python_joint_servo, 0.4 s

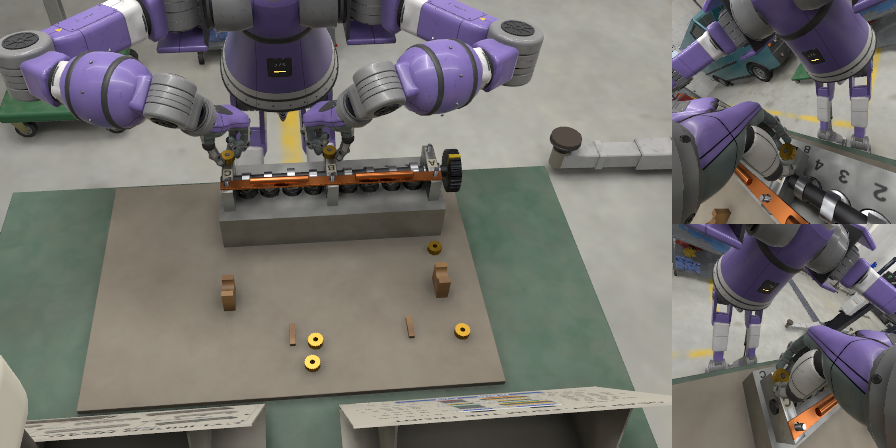R joints 122 50 -86 114 131 -84 -71, 352 -105 152, 0 -1 -100, -71 70 -1, 18, tips 15 31 124, 24 64 125, 6 64 125, -10 40 63. L joints 119 48 -82 115 128 -81 -63, 356 83 152, 1 1 -100, 65 76 1, 26, tips 15 -28 124, 24 -69 126, 6 -67 125, -10 -40 63. Torso joints 428. Base. Camera 1259 4 1001, -65 7 -76, 9 100 1
right.servo_j([2.127, 0.867, -1.509, 1.987, 2.291, -1.460, -1.238])
right.gripper.move(0.018)
right.move_thumb(0.015, 0.031, 0.124)
right.move_index(0.024, 0.064, 0.125)
right.move_middle(0.006, 0.064, 0.125)
right.move_ring(-0.010, 0.040, 0.063)
left.servo_j([2.073, 0.832, -1.439, 1.999, 2.231, -1.412, -1.104])
left.gripper.move(0.026)
left.move_thumb(0.015, -0.028, 0.124)
left.move_index(0.024, -0.069, 0.126)
left.move_middle(0.006, -0.067, 0.125)
left.move_ring(-0.010, -0.040, 0.063)
torso.move(0.428)
base.move(0.000, 0.000, 0.000)

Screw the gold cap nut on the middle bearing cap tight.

right.servo_j([2.242, 1.144, -1.597, 2.321, 1.933, -1.014, -0.314])
right.gripper.move(0.003)
right.move_thumb(0.016, 0.035, 0.123)
right.move_index(0.024, 0.062, 0.125)
right.move_middle(0.006, 0.062, 0.124)
right.move_ring(-0.010, 0.041, 0.061)
left.servo_j([2.187, 1.079, -1.526, 2.350, 1.800, -1.009, -0.090])
left.gripper.move(0.021)
left.move_thumb(0.015, -0.030, 0.125)
left.move_index(0.023, -0.063, 0.126)
left.move_middle(0.006, -0.064, 0.125)
left.move_ring(-0.010, -0.040, 0.067)
